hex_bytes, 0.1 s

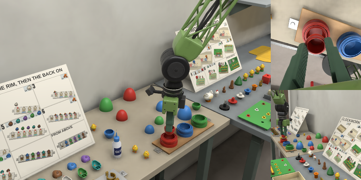R 127 628 910, 0 100 0, 22 0 97, 32. Base. Camera 699, 1 47 88, 100 -1 0

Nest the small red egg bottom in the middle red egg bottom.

7F8800863800800800BDF800800800
